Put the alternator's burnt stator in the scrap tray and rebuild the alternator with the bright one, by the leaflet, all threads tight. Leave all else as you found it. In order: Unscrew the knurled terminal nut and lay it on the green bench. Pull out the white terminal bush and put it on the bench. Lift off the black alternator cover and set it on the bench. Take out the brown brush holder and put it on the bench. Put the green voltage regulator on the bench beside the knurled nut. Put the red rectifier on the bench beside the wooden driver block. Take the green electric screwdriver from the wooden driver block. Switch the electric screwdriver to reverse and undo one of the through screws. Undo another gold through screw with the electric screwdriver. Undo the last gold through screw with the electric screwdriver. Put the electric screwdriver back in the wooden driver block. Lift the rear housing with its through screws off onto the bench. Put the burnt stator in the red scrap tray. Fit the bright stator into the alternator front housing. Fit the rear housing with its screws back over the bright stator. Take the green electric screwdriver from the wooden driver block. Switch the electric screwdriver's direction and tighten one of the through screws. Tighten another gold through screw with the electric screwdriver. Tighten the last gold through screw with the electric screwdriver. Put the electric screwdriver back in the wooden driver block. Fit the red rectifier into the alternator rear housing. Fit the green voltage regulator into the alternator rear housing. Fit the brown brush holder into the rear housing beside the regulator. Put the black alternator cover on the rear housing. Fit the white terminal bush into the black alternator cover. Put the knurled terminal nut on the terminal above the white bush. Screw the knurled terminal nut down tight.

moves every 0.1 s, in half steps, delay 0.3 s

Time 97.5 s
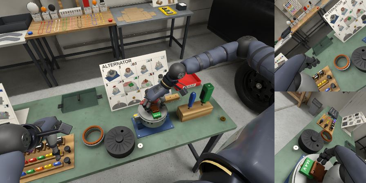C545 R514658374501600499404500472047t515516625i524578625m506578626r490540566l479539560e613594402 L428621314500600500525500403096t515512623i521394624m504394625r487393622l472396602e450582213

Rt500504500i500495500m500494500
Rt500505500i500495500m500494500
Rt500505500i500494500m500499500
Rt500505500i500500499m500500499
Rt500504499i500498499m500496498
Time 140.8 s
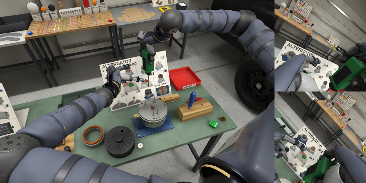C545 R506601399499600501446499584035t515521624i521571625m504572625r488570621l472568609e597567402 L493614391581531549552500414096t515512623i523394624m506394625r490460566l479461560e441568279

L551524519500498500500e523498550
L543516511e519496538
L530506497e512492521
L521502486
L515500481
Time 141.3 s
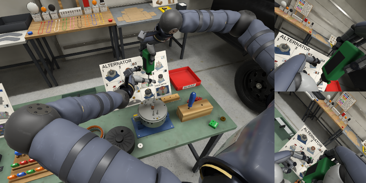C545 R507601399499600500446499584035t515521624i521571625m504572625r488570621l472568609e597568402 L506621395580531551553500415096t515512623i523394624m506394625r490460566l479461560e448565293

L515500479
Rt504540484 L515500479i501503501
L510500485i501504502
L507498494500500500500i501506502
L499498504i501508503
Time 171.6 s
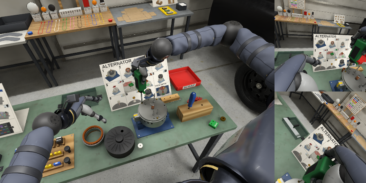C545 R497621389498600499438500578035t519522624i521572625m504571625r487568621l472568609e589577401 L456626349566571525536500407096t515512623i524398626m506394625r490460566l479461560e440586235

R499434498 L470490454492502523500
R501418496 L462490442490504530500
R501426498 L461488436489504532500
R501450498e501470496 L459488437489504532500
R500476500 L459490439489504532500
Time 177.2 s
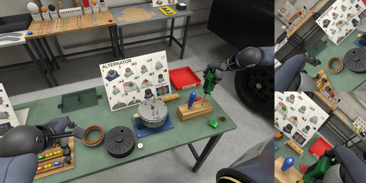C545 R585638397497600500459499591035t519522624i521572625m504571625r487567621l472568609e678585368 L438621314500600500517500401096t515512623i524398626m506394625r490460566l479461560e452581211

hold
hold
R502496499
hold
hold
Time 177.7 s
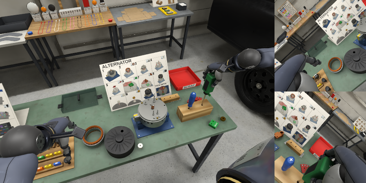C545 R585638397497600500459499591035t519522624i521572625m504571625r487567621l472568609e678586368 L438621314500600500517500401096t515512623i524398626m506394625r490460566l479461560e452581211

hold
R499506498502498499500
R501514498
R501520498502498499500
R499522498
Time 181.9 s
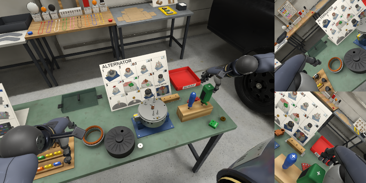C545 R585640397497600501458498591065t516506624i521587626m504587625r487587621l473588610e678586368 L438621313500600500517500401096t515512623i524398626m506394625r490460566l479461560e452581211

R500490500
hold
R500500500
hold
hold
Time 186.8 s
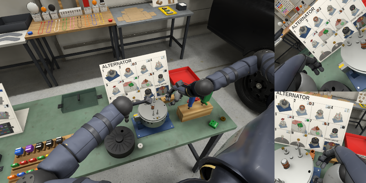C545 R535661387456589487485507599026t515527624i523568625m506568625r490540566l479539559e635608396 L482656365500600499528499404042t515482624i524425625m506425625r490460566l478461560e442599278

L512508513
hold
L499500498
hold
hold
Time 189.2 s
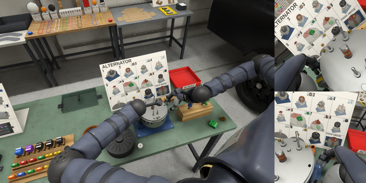C545 R535671386456589487485507599036t515521625i523572625m506572625r490540566l479539560e634613394 L490672373500600499528499404040t515481624i524425625m506426625r490460566l478461560e448609287

R493498498 Li500504500m500505500
R493500498e491496505 Lt500497500i500504500m500505500
R493500496 Lt500497500i500504500m500505500
R491498496i501500500 Lt500497500i500505500m501500500
L502500499t500501500i500505500
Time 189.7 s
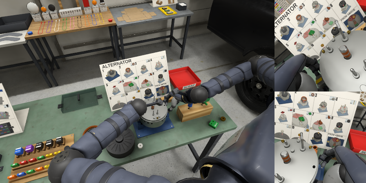C545 R532671386456589487485507599036t514521624i523572625m506572625r490540566l479539560e631613395 L491672374500600499528499404028t515476624i523432625m506434626r490460566l478461560e448609287

Rt503500500 L504500501i500505500
L506500500i500506500
Rt504501500 L508502500i500507500
Ri502499501 Lt500499500i501508499
Rt505501500 Li501509499
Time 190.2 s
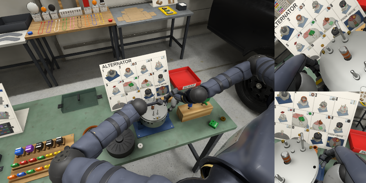C545 R532671386457589487486507599036t513521624i523573625m506572625r490540566l479539560e631613395 L491672374500600499529499404027t515477624i523435626m507434626r490460566l478461560e448609287

Li500510499
Rt506501500 Li500510499
L510500497i500512498
R492492494 L510494497t500487498i499512496m499506498r500500499l501500499
R492486494t506502500i501499499 L512488497t503467489i496522491m499515493r500500497l501500497
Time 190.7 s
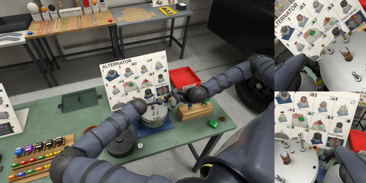C545 R532671386457589488486507599037t513520624i524573626m506572625r490540566l479539560e631613395 L491672374500600499529499404028t515479625i524438628m507434626r490460566l478461560e449609288

R493480496t507502500 L512482497t505450476i493529485m498523488
R494478495i501498499 L512480497t506447471i493532483m499520489r500500497l501500497
R494482495 Lt506447471i492533483m501521489r500500497l501500497
Rt508502500 Lr500500497
Ri501497500 Lr500500497l500500498
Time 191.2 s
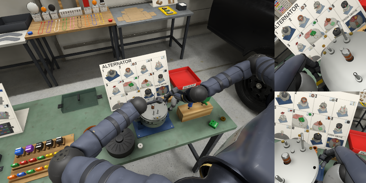C545 R532669386457590487486507599037t513521624i524574625m506572625r490540566l479539560e631612396 L491670374500600499530499404021t516476624i524440627m500440623r490460563l479461557e448608288

L512494499r500500497l500500498
R493492496t508503500i501496500 L512492499
R493482496 L512482499r500499497l500499498
R492468494t509503500 L512470499
R492458494 L512460499
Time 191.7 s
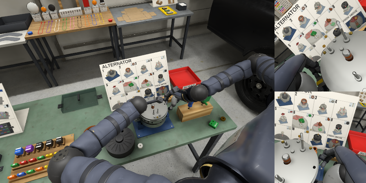C545 R532668386457590488486507599037t514521624i524573626m506572625r490540566l479539560e631612396 L491669374500600499530499405021t516476624i525440627m505439624r490460559l479461553e448607288

R492452494i500496499 L512454499e493474504
R491442496t509504500 L512444499r499499499l500499499e494468508
R493434496 L512436499e493466506
R493430496 L512430499e493466504
R493432496t510505500 L512430499t505448471r500498499e496466507
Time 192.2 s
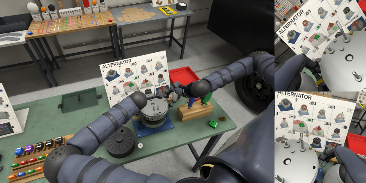C545 R532659386457590487486507599037t514520625i524572625m506572625r490540566l479539560e631608397 L491659374500600499530499405021t516476624i525440627m505439624r490459557l479460552e447602288

R493442498t510506499 L513442501e498474507
R494454500 L513456502e497476505
R493472498 L513474501e499486504
Rt510507499
hold
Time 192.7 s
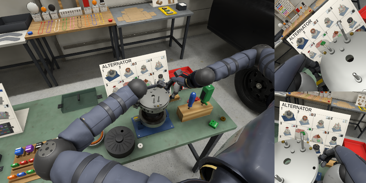C545 R532644386457589487485507599038t514520625i524572625m506572625r490540566l479539560e630602399 L490645374500600499530499405021t515476624i525440627m505439624r490457556l478459551e445595289

hold
Rt511508499 B504500502
B515500506
B530500510
Rt511509499 B543500510
B551500511
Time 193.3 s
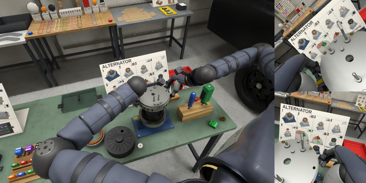C545 R531643386457589487484507599037t514520624i524572625m506572625r490540566l479539560e626601403 L489643374500600499531499405021t515476624i525440627m505439624r490457556l478459551e443594288

B554500514
B550499514
B541499512
B528499508
B513499503
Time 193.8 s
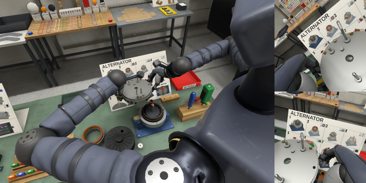C545 R506643403459590483477507597037t514521625i524573625m506572625r490540566l479539560e601601426 L465644388500600498538498407021t515476624i525440627m505439624r490457556l478459551e426594299

Rt512509498i501495500
hold
hold
hold
Ri500494499
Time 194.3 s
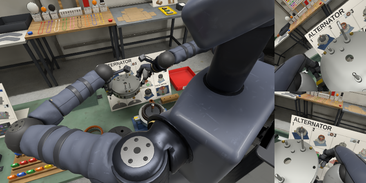C545 R498643409459590483475507597036t515521624i524573626m506572625r490540566l479539560e594601432 L457644393500600499539499408021t515476624i525440627m505439624r490457556l478459551e421594304

hold
hold
hold
Ri499494498
B500500500
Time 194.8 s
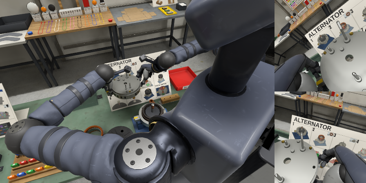C545 R497643409459590483475507597036t515521624i524573626m506572625r490540566l479539560e594601432 L457644393500600499540499408021t515476624i525440627m505439624r490457556l478459551e421594303

hold
hold
R477500494499502502500 L496500499502508499500
R459504489499506502500 L477506498502510499500
R436510481501510502500i501495500 L451514497502512499500
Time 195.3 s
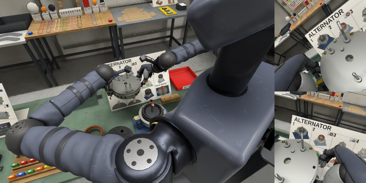C545 R497643408459590483475507597036t515521624i523572625m506572625r490540566l479539560e594601432 L457644393500600499540499408021t515476624i525440627m505439624r490457556l478459551e421594303

R416516476501512502500i501496500 L430518497502516499500
R407518473501514502500e387526485 L422520496502518499500
R407518473501514502500e389520478 L422520496502518499500
R409516474499514502500e396520470 L424520497502518499500
R409518474499514502500t512508499e400520464 L427520498502518499500i492534482l500499500
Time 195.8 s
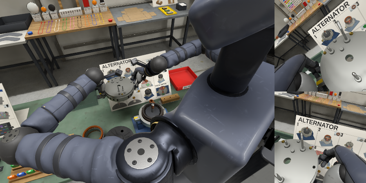C545 R484647405458590486482507598035t515521624i524571625m506572625r490540566l479539560e573608431 L443648392500600499533499406021t515476624i525440627m505439624r490457556l478459551e419595293

R409518474501514504500e402518457 L427520498502518499500
R407516475501514504500i501497500e407516452 L424522497502518499500
R405516475501514502500e412512446 L422522497502520499500
R407518475499514502500e414508441 L424522497502518499500
R409520474499516504500i500497499e417506436 L427522498502518501500
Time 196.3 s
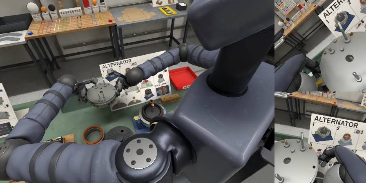C545 R461654399457590491494507600035t515522624i524571625m506572625r490540566l479539560e548613421 L418654391500600499521499402021t515476624i524440627m505439624r490457556l478458551e418595288

R412524476501514504500 L431528499502518501500
R419538480501512504500 L439542499502516499500
R431554485501510504500 L450558500502514499500
R451568489501508504500t511507499 L471574502
R471576494i500498500e480524452 L492584502501508502500
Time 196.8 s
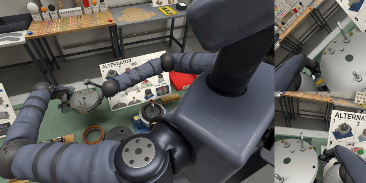C545 R438661393456590497506507600035t515522624i524572625m506572625r490540566l479539560e527616404 L395662390500600499509499400021t515476624i524440627m505439624r490457556l478458551e420601293

R487580498e489524462 L507586502
R492576502499502502500 L513582502500506500500
R494558502 L515564502
R494536500t511506499 L515544500
R494516502 L513522501
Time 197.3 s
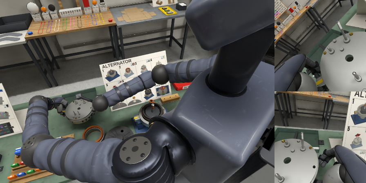C545 R430683390456590499511506599035t515522624i523572625m506572625r490540566l479539560e523623392 L387683390500600499504499400021t515476624i524440627m505439624r490457556l478458551e427613303

hold
hold
R494492502t512505498 L515498502
hold
hold
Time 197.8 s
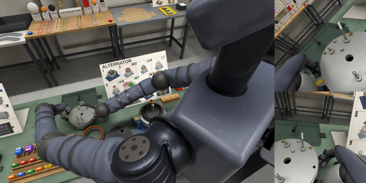C545 R430691390456590499511507599035t515522624i524572625m506572625r490540566l479539560e523626389 L387691390500600500504500400021t515476624i524440627m505439624r490457556l478458551e429616306

R492498500501502502500t511506499i501499500 L512506505501506498500
R494504500500504500500t511506499 L512514507501508496500
R494508502 L514518504
R494510502 L516518504
R494510502 L515516502
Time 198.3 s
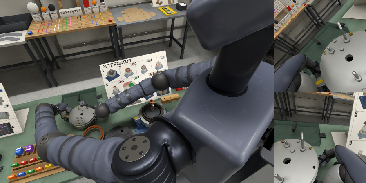C545 R430692390456590499512507599035t515521624i524571625m506572625r490540566l479539560e522626388 L387692390501600500503500400021t515476624i524440627m505439624r490457556l478458551e431617309

R494508500t511506500 L515514500
Ri501500500 L513508502
hold
R492494502
hold
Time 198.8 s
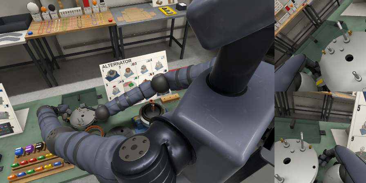C545 R430696390457590500513507599035t515521624i524571625m506572625r490540566l479539560e522627386 L387697390502600500503500400021t515476624i524440627m505439624r490457556l478458551e434618313

Lt502457481i495527488m500516492
R501494502t510505499 L507502502t500485496i498510497m500506498
R509494502t510504499 L502502501t500501500i501499500m500499500
R511496503 Lt501502500i502498500m500498500
R509496504i499500500 L502500499t500502500i501497500m500497500
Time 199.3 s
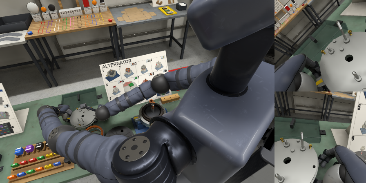C545 R431696390456590499512507599034t516523624i525573625m506572625r490540566l479539560e522628386 L387697390502600500502500400022t514476624i523439627m505439624r490457556l478458551e434618314

R509496502t503501500 L502500499t500503499i500496499m500496500
R508496500t501500500 Lt500508499i500484498m500487501r500502504l501502503
R509496502t500499500 L500494500t500505500i500482497m501489501r500501504l500501503
R507490502t498498500 L500486500t500501501i499486498m501493501r500502507l500501504
R504472501t495497500e499486519 L498468501i500499500r500500504l500501502
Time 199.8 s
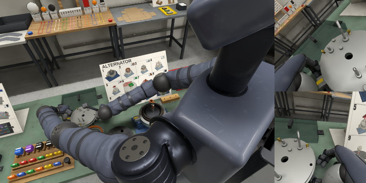C545 R433695390456590500513507599032t521525624i524572625m506572625r490540566l479539560e525628389 L387697390502600500501500400034t515482624i524432626m505432624r490457556l478458552e435618316

R501450498t494497500e497476526 L498448499i500504501r500500504l501502504
R500428500 L499428498t500498500i500505501r500500502l501501504
R500420500 L502420499m500499500r500500502e462458455
R500432500 L502434499
R501454502 L500456500r500501501l500500501
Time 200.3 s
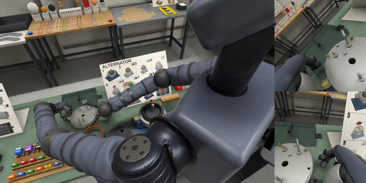C545 R434685391456590500513507599035t516522624i524572625m506572625r490540566l479539560e525624395 L387686390502600500501500400043t515483625i524424625m506425625r490459564l479461558e428614307

R501478502 L500478500r500501501
R500494500
hold
hold
B499500500
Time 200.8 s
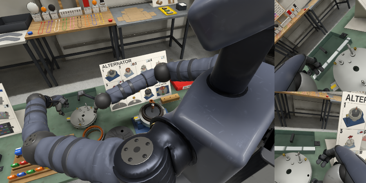C545 R434674391456590500513507599036t515521624i524572625m506572625r490540566l479539560e525621398 L387676390502600500501500400042t516482625i524425626m506424625r490460566l478461559e424608302

B491500497
B477500491
B463501484
L510490493 B452501480
B446501479
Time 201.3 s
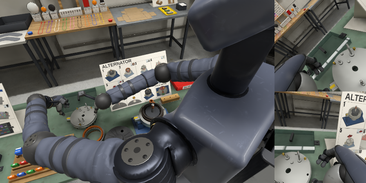C545 R437675390456590500514507599036t515521624i524572625m506572625r490540566l479539560e529621395 L390677390503600499500499400042t516482625i524425626m506424625r490460566l478461560e427608300

L510490491 B447501480
B454501481
L493508506 B465501486
B481500493
hold
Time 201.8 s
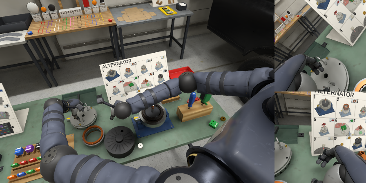C545 R464673375455589504521506597036t515521624i524572625m506572625r490540566l479539560e553621376 L417674379501600500492500400042t516482625i524425626m506424625r490460566l478461560e445608289

hold
L498500501
hold
hold
hold
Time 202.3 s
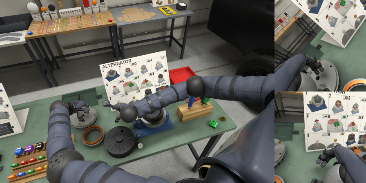C545 R466674374456590504523507597036t515521624i524572625m506572625r490540566l479539560e557621372 L419676379502600499491500400042t516482625i524425626m506424625r490460566l478461560e448608287

hold
hold
hold
hold
R502480499t500504500i500495500m500495500 Lt499495500i500505500m500505500
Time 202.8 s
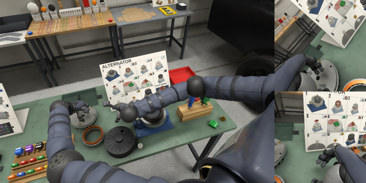C545 R466674374456590504523507597036t515521624i524572625m506572625r490540566l479539560e557621372 L419676379502600500491500400042t516482625i524425626m506424625r490460566l478461560e448608287

R502462499500498500500
R509452504502490499500t500504500 Lt500495500i500506500m500505500
R516452506506480498500t500505499i500497499m500498499l500500499 Lt500496500i500504500m500505500
R523464508507472496500t501516496i499492498m500492497r500500498l500500498 Lt501487497i499507498m500506498r500500499l501500499
R527476509509468495500t500502500i500498500m500498500r499500500l500499500e540478545 Lt500498500i500502500m500502500r500500501l501500500
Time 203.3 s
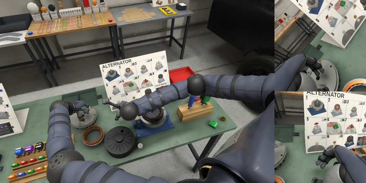C545 R467667374456590503519506598027t515525624i524567625m506568625r490540566l479539560e559618375 L419676379502600500491500400032t515477625i524430626m506429625r490460566l478461560e448608287

R530484510510466497500t501509498i499495499m500495499r500500498l500500499e544478545 Lt501488497i500507499m500505499r500500499l500500499
R529486508509464495500t499492502i500505501m500505501r500500501l500500501e548480542 Lt499505501i501498501m500499501r500500501l500500501
R529488508509464495500m500504501e547482539
R529488508509464495500t499492502i501505501e548480536
R529488508509464495500e549478534
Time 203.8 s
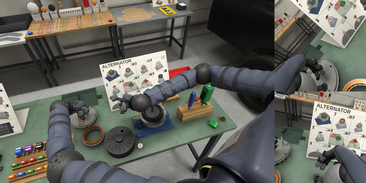C545 R474661376459591498489498599013t516534622i523562624m506563624r490540564l478539559e569613387 L419676379502600500491500400015t516467623i523437625m506435624r490460565l479461559e448608287

R529486508508464498500e549476532 L502498499
R529488508508464498500e548474530 L516498497502500499500
R527488509509466495500 L534494494504500501500
R527486507509466495500 L558492492506500500500
R529486506508464498500 L578490488510502499500
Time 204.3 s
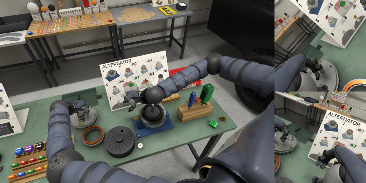C545 R482657378464593493457490590026t515526624i524567625m506567625r490540566l478539560e583607396 L421676379502600500491500400026t514474624i524433625m506433625r490460566l479461560e447608285

R531486508508464500500 L592486486512502499500
R531488508508464500500 L599486484512502499500
R529488508508464500500e551468517 L602486485512502499500
R529486508509464502500e548466513 L600488486512502497500
R529486508509464502500e547464511 L600486486512500497500
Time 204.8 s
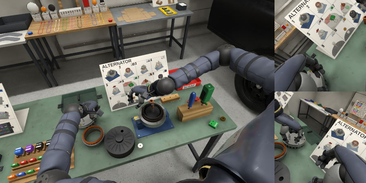C545 R491654380469595490429484569026t515526624i524567625m506567625r490540566l478539560e596600401 L442672376502600509490509401026t514474624i524433625m506433625r490460566l479461560e442607271

R529488508509464502500 L600486486512500499500
R529488508507466504500 L600486486512502499500
R531486508507466504500 L598486486512502499500
R531486508507464504500 L598486486512500499500
R529488506507464504500 L598486486512500499500
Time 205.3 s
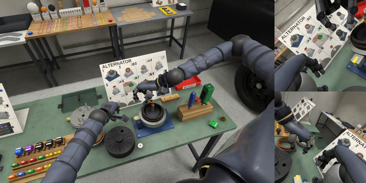C545 R499651382471595488411478540026t515526624i524567625m506567625r490540566l478539560e609591404 L469669372503598521489521403026t514474624i524433625m506433625r490460566l479461560e442610263

R529488506506464507500 L598488486512502499500
R529488506506464507500 L598488486512502499500e524546505
R527488509506464507500 L592488488510502499500
R526486511507466508500e447366476 L582490489508502500500
R527484513507466508500e464408477 L560492491508500500500
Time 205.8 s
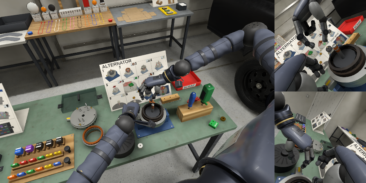C545 R507647384471594485404472506026t515526624i524567625m506567625r490540566l478539560e615575404 L496665368504595532488532406026t514474624i524433625m506433625r490460566l479461560e448623262

R531490508506464507500e490460488 L540494493
R533494507506464505500e508492498 L522498498502500499500
R531496508506464505500e511504501
R529500508506464507500e509510504
R529508506506464507500e510518505 L498500499
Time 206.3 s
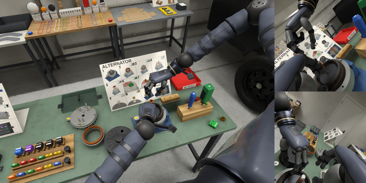C545 R515644386469593481410465473026t515526624i524567625m506567625r490540566l478539560e610556400 L511663366505593537488537408026t514474624i524433625m506433625r490460566l479461560e454631264

R524522505506468507500e507532508
R523540506506474505500e501548512
R514562504503484503500e504570515
R505576503501492502500e508584514
R501566502500498500500e505572509
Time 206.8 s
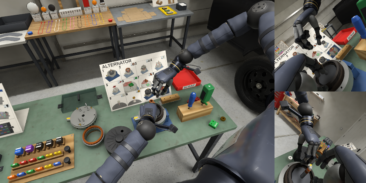C545 R522648388470593477425463445026t515526624i524567625m506567625r490540566l478539560e612563402 L511663366505593537488537408026t514474624i524433625m506433625r490460566l479461560e453631264

R500546500e503546503
R499522498e502524501
hold
hold
hold
